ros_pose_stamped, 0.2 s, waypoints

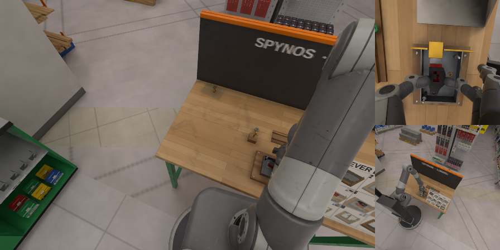R 409 -163 912, -1 -14 -99, -100 9 0, 30, tips 0 -28 158, 30 100 174, 0 25 160, -30 101 174. Base. Head 17 58. Camera 6 177 1735, 51 16 -84, 29 -96 0
pose: {position: {x: 0.4091, y: -0.1631, z: 0.9119}, orientation: {x: 0.671, y: -0.738, z: 0.046, w: 0.050}}
gripper: {position: 0.0297}
thumb: {thumb_x: 0.0000, thumb_y: -0.0284, thumb_z: 0.1583}
index: {index_x: 0.0303, index_y: 0.1004, index_z: 0.1736}
middle: {middle_x: 0.0000, middle_y: 0.0246, middle_z: 0.1602}
ring: {ring_x: -0.0303, ring_y: 0.1010, ring_z: 0.1736}
base: {forward: 0.0000, left: 0.0000, turn_left: 0.000}
head: {pan: 0.297, tilt: 1.004}

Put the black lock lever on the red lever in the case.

pose: {position: {x: 0.4094, y: -0.1632, z: 0.9109}, orientation: {x: 0.672, y: -0.737, z: 0.046, w: 0.050}}
gripper: {position: 0.0151}
thumb: {thumb_x: 0.0000, thumb_y: -0.0250, thumb_z: 0.1570}
index: {index_x: 0.0303, index_y: 0.1003, index_z: 0.1737}
middle: {middle_x: 0.0000, middle_y: 0.0193, middle_z: 0.1582}
ring: {ring_x: -0.0303, ring_y: 0.1007, ring_z: 0.1738}
